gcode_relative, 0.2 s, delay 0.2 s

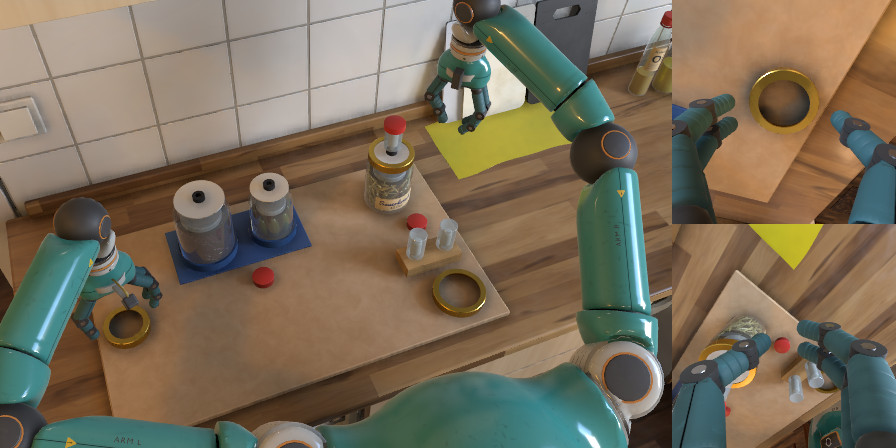R 620 -203 198, -1 -1 -100, -65 -76 1, 24, tips 0 -21 145, 12 20 147, -12 20 147. L 451 428 60, 0 -1 -100, -43 90 -1, 87, tips 0 53 146, 12 -52 147, -12 -52 147. Base. Camera -211 270 1021, 61 -19 -77, -27 -96 2

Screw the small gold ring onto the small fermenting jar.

T1 G91 G1 X0.0 Y0.0 Z0.0 A0.0 B0.0 C0.0 S23.8
T2 G91 G1 X0.0 Y0.0 Z-10.7 A0.0 B0.0 C0.0 S76.8
T2 M100 (thumb) 0.0 -1.4 0.0
T2 M100 (index) 0.0 2.4 0.0
T2 M100 (middle) 0.0 2.8 0.0
